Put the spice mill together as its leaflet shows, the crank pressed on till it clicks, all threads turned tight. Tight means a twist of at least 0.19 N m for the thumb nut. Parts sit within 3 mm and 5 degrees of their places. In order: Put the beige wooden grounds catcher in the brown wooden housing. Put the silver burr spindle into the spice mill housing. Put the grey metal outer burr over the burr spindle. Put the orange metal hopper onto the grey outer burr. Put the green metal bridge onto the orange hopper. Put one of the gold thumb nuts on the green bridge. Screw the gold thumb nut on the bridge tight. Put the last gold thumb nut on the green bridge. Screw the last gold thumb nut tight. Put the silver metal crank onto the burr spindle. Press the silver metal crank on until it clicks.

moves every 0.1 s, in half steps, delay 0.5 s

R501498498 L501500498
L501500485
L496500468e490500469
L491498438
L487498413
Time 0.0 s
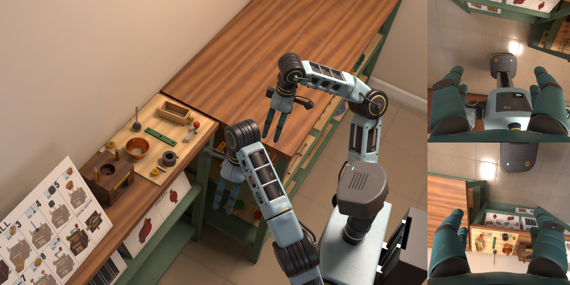C549 R579808541500600500462500408112t519434631i519566631m481566631r481434631e647788549 L541800469500600500538500592112t519566631i519434631m481434631r481566631e577783413

L484498395
L483498387e508502414
L482498385e520502421
L483500395e525500434
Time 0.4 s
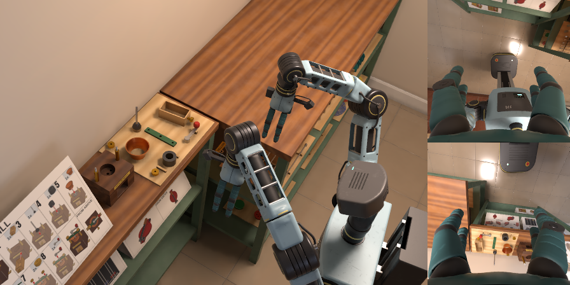C549 R579808541500600500462500408112t519434631i519566631m481566631r481434631e647788549 L541800465500600500538500593112t519566631i519434631m481434631r481566631e576783408

L488502427e519500460
hold
hold
hold
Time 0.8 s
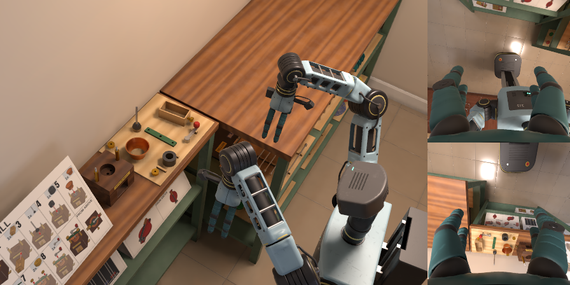C549 R579808541500600500462500408112t519434631i519566631m481566631r481434631e647788549 L538800449500600501538499592112t519566631i519434631m481434631r481566631e576783396

hold
hold
hold
L503498497
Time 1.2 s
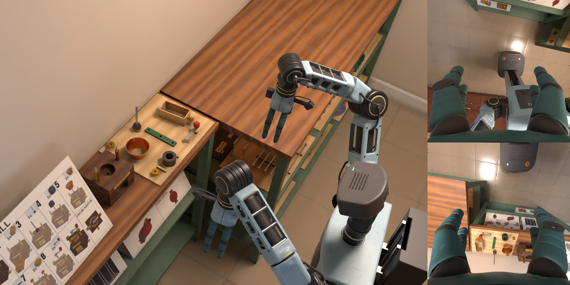C549 R579808541500600500462500408112t519434631i519566631m481566631r481434631e646788549 L535801437500600501538499592112t519566631i519434631m481434631r481566631e579783387

R502494500e500494500 L502492500e498494500
R502484500e500484500 L502482500e498484500
R502470500e500470500 L502470500e498470500
R503458497e498458500 L503458497e498458500
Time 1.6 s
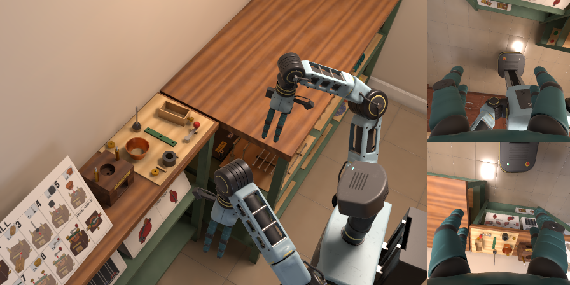C549 R579808541500600500462500408112t519434631i519566631m481566631r481434631e646788549 L535801437500600500538500592112t519566631i519434631m481434631r481566631e579783387

R503446497e498450499 L503448497e499450502
R503436497e495446495 L503436497e498446509
R502436500e495446495 L502436500e501444512
R502442500e495446497 L502442500e500446508
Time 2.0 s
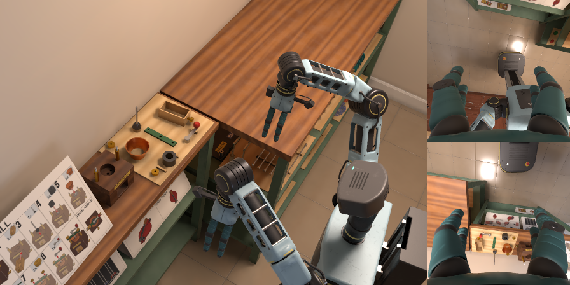C549 R579805541500600500462500408112t519434631i519566631m481566631r481434631e647785549 L535798437500600500538500592112t519566631i519434631m481434631r481566631e579781388

R502446500e498448499 L502448500e501448504
R502450500e498450500 L502450500e498450499
R501448498e498450500 L501448498e498450500
R501450498e499450502 L501450498e496450499
